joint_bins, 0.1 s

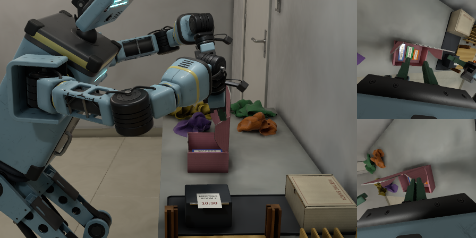R joints 118 39 -75 97 95 -72 60, 580 -99 211, 20 49 -85, 0 -87 -50, 4. L joints 127 39 -73 101 95 -84 69, 549 113 276, 23 -36 -90, 3 -92 38, 32. Torso joints 345. Base. Camera 553 -1576 662, -7 95 -30, 100 7 0

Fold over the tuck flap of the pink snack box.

123 124 129 116 134 128 120 0 130 113 128 104 134 121 120 5 128 128 128 128
